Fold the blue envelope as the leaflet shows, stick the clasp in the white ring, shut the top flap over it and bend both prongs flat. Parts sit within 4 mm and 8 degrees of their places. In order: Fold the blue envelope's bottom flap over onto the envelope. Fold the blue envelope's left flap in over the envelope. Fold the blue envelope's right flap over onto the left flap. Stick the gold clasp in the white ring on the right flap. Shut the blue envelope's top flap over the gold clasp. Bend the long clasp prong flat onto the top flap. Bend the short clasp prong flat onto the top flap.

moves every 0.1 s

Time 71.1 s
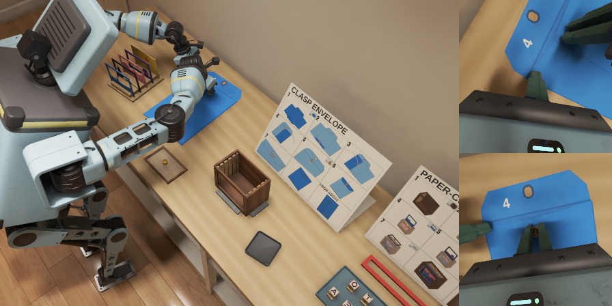C554 R479806549528591530574500432013e452749456 L465807568538590479451500413000e368743578

R500501500499500501506
R500497500
R501492500500500500503
R500488499
R497488496
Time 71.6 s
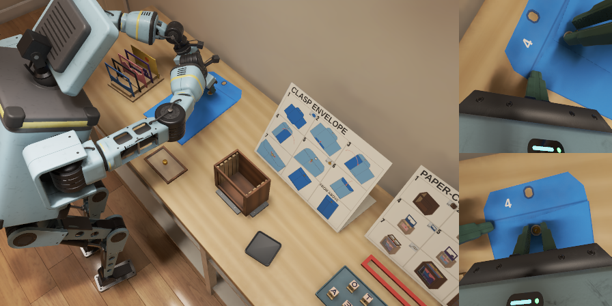C554 R479803548528591530574500432022e452747456 L465807568538590479451500413000e368743578

R494488493
R493489492
R495494494
R497499497
hold
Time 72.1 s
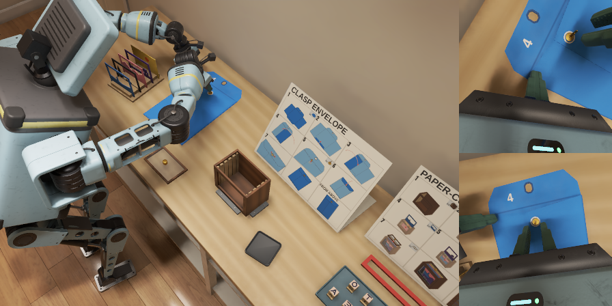C554 R475798545528591530574500432022e456745452 L465807568538590479451500413000e368743578

hold
hold
hold
R504501489502492498494
R508500476506484496487
R511500466508479495500
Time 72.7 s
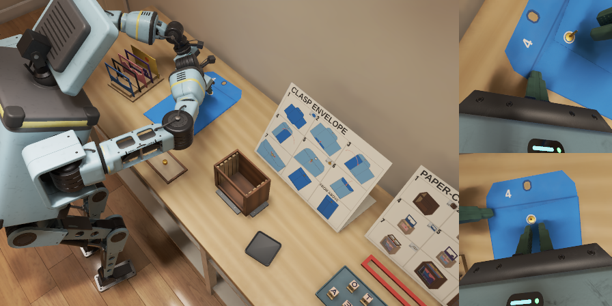C554 R477798540527589536581500441008e461746443 L465807568539590479451500413000e368743578

R509500463510476495492 L499510499
R508505464510475496500 L500502500
R507511467510476497500 L502494501500497501500
R505514474509480498500 L509487505500488499500
R503515481507485499500 L516484510501479497500
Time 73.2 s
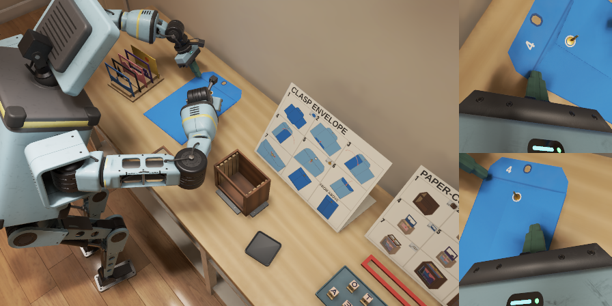C554 R480801522513579560598500479000e470752412 L466805569540590482458500409000e368741578

R501514490504491499500 L521489514501474495500
R500513496 L525494517501473495500
R500513499 L526497518502472495500
R500512499 L525500518503472495500
L523505517503473496500
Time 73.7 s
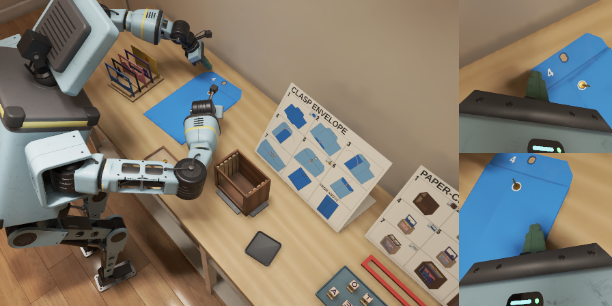C554 R481805519509576565599499487000e469755408 L479801577550586507506504400000e375738572

L521510516503474496500
L515512511503481497500
L509512507502488498500
R500512499 L504512504
L501512501
